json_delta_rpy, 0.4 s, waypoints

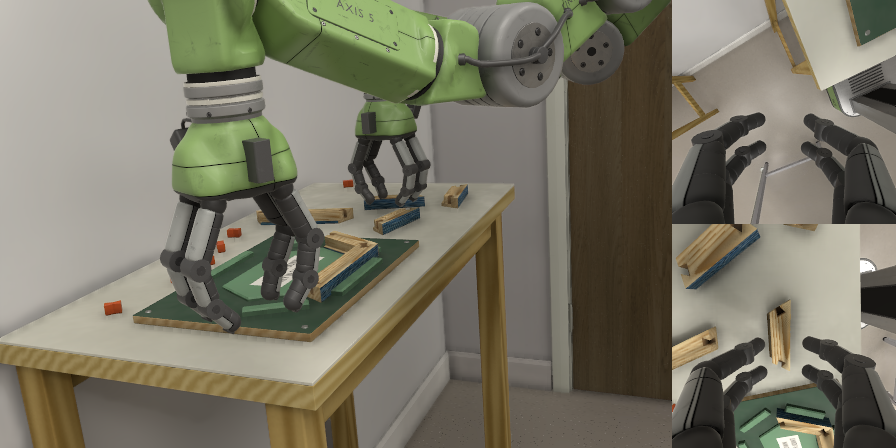R 389 -70 56, -1 1 -100, -98 22 1, 41, tips 18 -28 147, 18 29 147, -18 29 146, -18 -28 146. L 272 532 115, 0 0 -100, -47 -88 0, 42, tips 18 29 147, 18 -29 146, -18 -29 146, -18 29 146. Base. Camera -62 1024 326, 44 -86 -25, -90 -43 -9

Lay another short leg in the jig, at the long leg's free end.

{"right": {"position": {"x": 1.6, "y": -10.8, "z": -2.5}, "rotation": {"roll": -0.5, "pitch": -0.5, "yaw": -0.5}, "thumb": {"thumb_x": 0.0, "thumb_y": -0.1, "thumb_z": 0.0}, "index": {"index_x": 0.0, "index_y": 0.1, "index_z": -0.1}, "middle": {"middle_x": 0.0, "middle_y": -0.5, "middle_z": -0.1}, "ring": {"ring_x": 0.0, "ring_y": -0.1, "ring_z": -0.1}}, "left": {"position": {"x": 0.0, "y": 0.4, "z": -0.2}, "rotation": {"roll": 0.1, "pitch": 0.0, "yaw": 0.0}, "grip": 0.34, "index": {"index_x": 0.0, "index_y": -0.3, "index_z": 0.1}, "middle": {"middle_x": 0.0, "middle_y": -0.3, "middle_z": 0.1}, "ring": {"ring_x": 0.0, "ring_y": 0.3, "ring_z": 0.1}}}
